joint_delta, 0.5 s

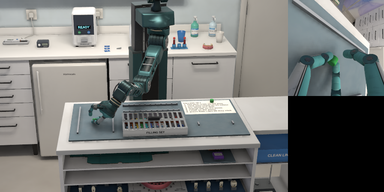R joints 35 57 57 -27 -82 139, 473 -474 36, -53 -54 -65, -85 37 39, 25, tips 0 -17 153, 23 14 152, -17 10 155. Torso joints 521. Base. Camera 2624 -856 1139, -87 26 -41, 29 96 0

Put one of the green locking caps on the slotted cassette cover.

R580530537721437510485t500511495i500500500m517490492 B500500500
